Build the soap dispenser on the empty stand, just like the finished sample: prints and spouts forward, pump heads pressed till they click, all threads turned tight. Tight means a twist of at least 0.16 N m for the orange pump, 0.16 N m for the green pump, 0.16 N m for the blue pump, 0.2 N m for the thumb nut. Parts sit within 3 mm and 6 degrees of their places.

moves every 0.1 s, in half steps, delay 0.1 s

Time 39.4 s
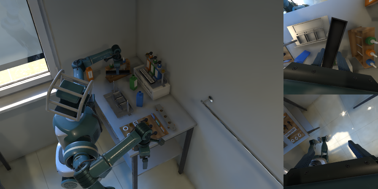C546 R503791428500600500515500401110e445757386 L455853655501600500502500600039e388815625

L480548418500562500500
L479566412498566500500
L479572412498564500500e454520482
L480578416498564500500e462520484
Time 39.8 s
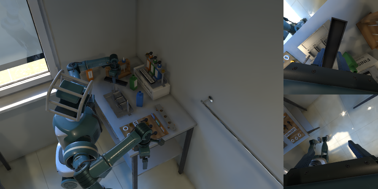C546 R503791428500600500515500401110e445757386 L452864639500600500542500591039e380818623

L482580419498560498500e468514485
L483586425498556500500e477504490
L485588431500552500500e487498495
L489580447500540500500e500498500
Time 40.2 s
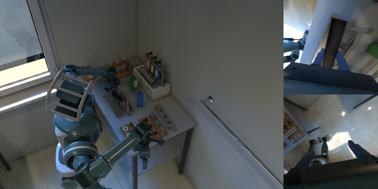C546 R503791428500600500515500401110e445757386 L447885620500600500580500560039e373820620

L492568465498526498500
L494548480498514498500
L497530492
L500518498e511490505
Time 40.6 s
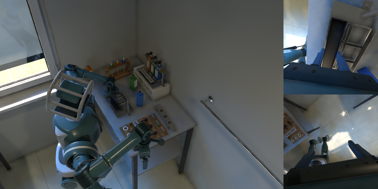C546 R503791428500600500515500401110e445757386 L446896615501600499587499549039e374819621

L500510500e511488505
Le504494502
L500500500
hold
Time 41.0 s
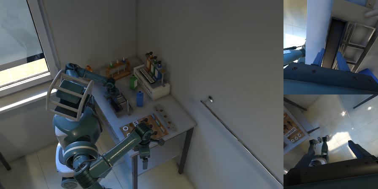C546 R503791428500600500515500401110e445757386 L446898615501600499587499549039e375818621

hold
hold
L500506504500502500500
L501512508e511490505
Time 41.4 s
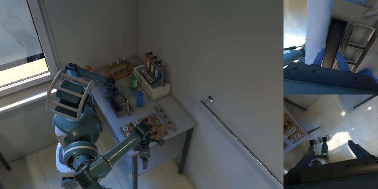C546 R503791428500600500515500401110e445756385 L446898615501600499587499549039e375818621

L501514506e515486507
L500514502
L498510500502500500500
hold
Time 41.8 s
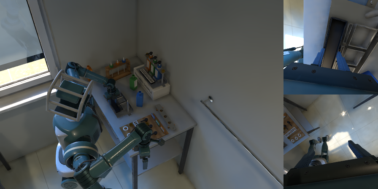C546 R503791428500600500515500401110e445757386 L446901616501600500587499549039e377816622

L500500500
hold
L500500500500500500510
L500500500500500500507
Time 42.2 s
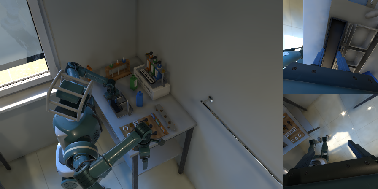C546 R503791428500600500515500401110e445757386 L446901616501600500588499548039e377816622

hold
hold
L500496498
L501478494
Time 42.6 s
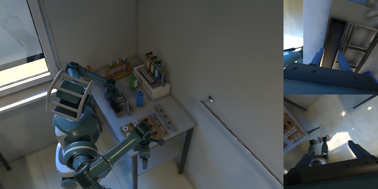C546 R503791428500600500515500401110e445757386 L446901616501600500588499548046e377816622

L506460481
L519456450
L532460418
L547470405
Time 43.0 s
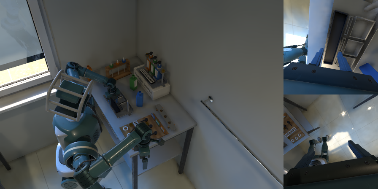C546 R503791428500600500515500401110e445757386 L449893608501600500587499548046e377815622

L557478404
L567484407
L574488412498500500500
Re502500500 L580492416e642476496
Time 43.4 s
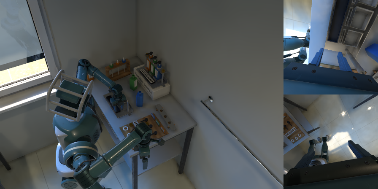C546 R503791428500600500515500401110e445757386 L462888587501600501588499548046e398813627

L584494419
L587496423
L587500423
L587504423
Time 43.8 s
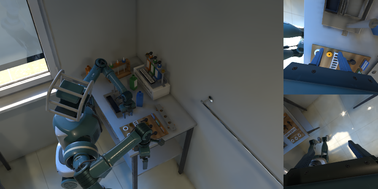C546 R503791428500600500515500401110e445757386 L483887568500600500587500549046e435808621

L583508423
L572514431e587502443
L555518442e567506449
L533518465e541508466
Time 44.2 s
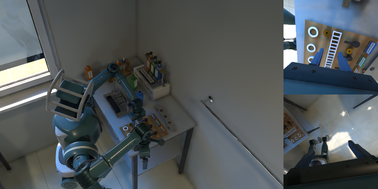C546 R503791428500600500515500401110e445757386 L497890554500600500587500548046e452809611

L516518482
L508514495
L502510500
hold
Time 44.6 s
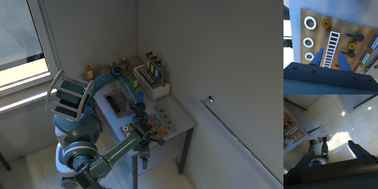C546 R503791428500600500515500401110e445757386 L501893551501600500588499548046e458811606

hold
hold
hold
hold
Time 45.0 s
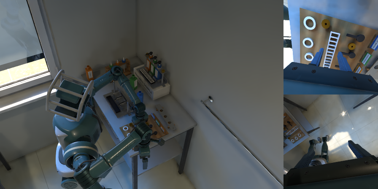C546 R503791428500600500515500401110e445757386 L501893551501600500588499548046e458811606

L509498485
L519496472500500502500
L519500470
L514504479
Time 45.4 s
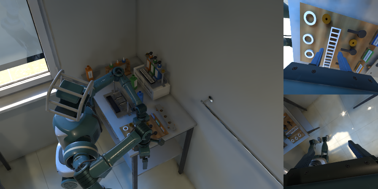C546 R503791428500600501515500401110e445757386 L504893546500600500588500548046e462811602

L507506487
L503504494
L502502498
hold
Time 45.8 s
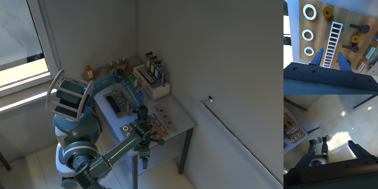C546 R503791428500600500515500401110e445757386 L505894544500600500588500548046e463812601

hold
hold
hold
L500520500
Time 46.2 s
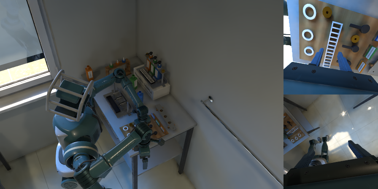C546 R503791428500600500515500401110e445757386 L505894544500600500588500548046e463812601

L502538500
L500538500
L502526500
L500514500
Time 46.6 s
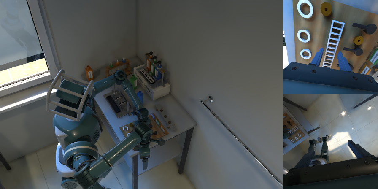C546 R503791428500600500515500401110e445757386 L505901544500600500588500548046e464815600

hold
hold
L500500500500500498482
hold
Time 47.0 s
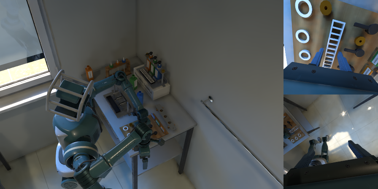C546 R503791428500600500515500401110e445757386 L505902544501600500588500548046e464816600

hold
hold
hold
hold
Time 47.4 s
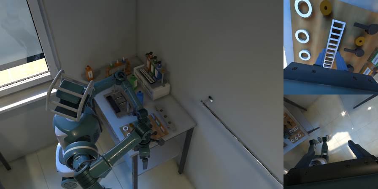C546 R503791428500600500515500401110e445757386 L505902544501600500588499548032e464816600

hold
hold
L500480500
L494460505
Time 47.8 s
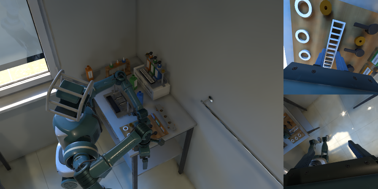C546 R503791428500600500515500401110e445757386 L505901544501600500588499548032e464816600

L474456521
L448464539
Re500500500 L429472557e436476561
L419480570e418480564
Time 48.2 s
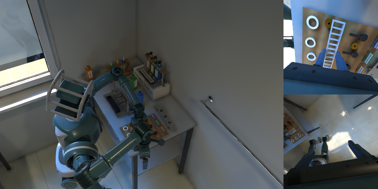C546 R503791428500600501515500401110e445757385 L497893550501600500588499548032e458811606

L415486575e400488568
L415490579e393496559
L418492582
L422494586
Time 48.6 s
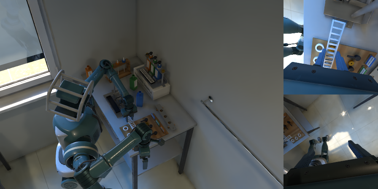C546 R503791428500600501515500401110e445757386 L479890567501600500588499548032e437809620

L426496590
L429498591
L433500593
L437504597
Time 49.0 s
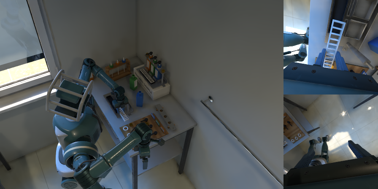C546 R503791428500600501515500401110e445757385 L463889586501600499588499548032e407811627

L440508600
L443510598e399518474
L454514585e425514477
L466516568e456510482
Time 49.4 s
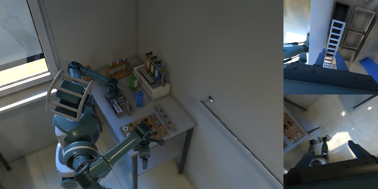C546 R503791428500600501515500401110e445757386 L449891610501600499587499548032e377816622

L478518544
L490516523
L497514508
L500510502
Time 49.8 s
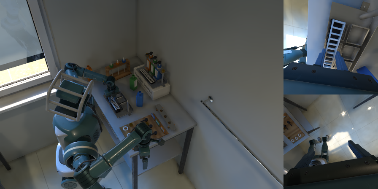C546 R503791428500600500515500401110e445757385 L446894616501600500588499548032e374816621

hold
hold
hold
hold
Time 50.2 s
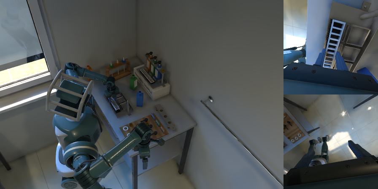C546 R503791428500600500515500401110e445757385 L446895616501600500588499548032e375816621

L500500500
hold
hold
L500502500
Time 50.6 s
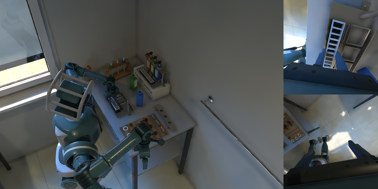C546 R503791428500600500515500401110e445757385 L446895616501600500588499548032e375816621

L500508500
L500510500
L502512500
L500512500
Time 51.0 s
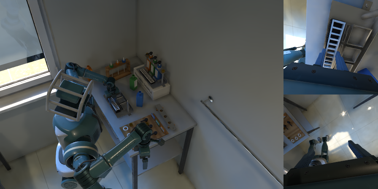C546 R503791428500600500515500401110e445757385 L446897616501600500588499548032e375816621

L500512500
L500510500
L500510500
L500510500
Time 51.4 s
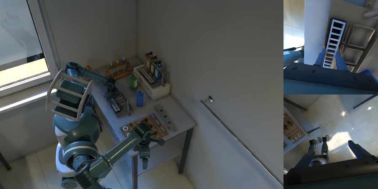C546 R503791428500600500515500401110e445757385 L446899616501600500588499548032e377816622

hold
hold
L500500500498500498510
L500500500498500498507
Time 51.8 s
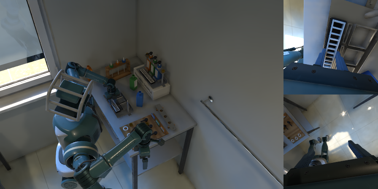C546 R503791428500600500515500401110e445757385 L446900616501600500588499548032e377816622

L500500500500500500500
hold
hold
L500478500
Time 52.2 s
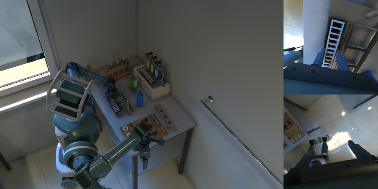C546 R503791428500600500515500401110e445757385 L447900616501600499588499548039e377816622

L502448498e477510490
L511418493
L525396484500500500479
L543396472
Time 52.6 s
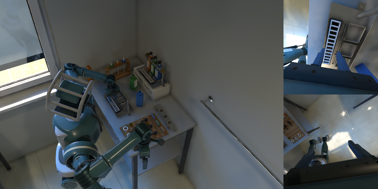C546 R503791428500600500515500401110e445757385 L449884614502600499588499548038e374817621

L564408457
L581428446
L590448439
L598466434
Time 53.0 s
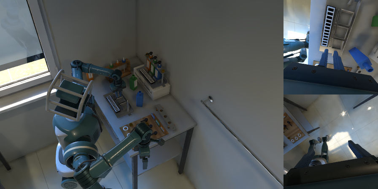C546 R503791428500600500515500401110e445757385 L462869605501600499588499548018e386814625

L602482432
L602496432e632462491
L602504432e631470479
L602510432e622478470
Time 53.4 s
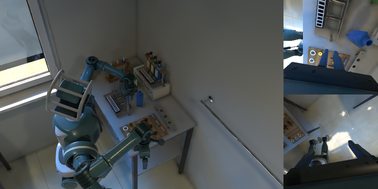C546 R503791428500600500515500401110e445757385 L487865589501600500587500548018e421805625

L602520432e620486458
L602526434500502498500
L600530434
L598534434
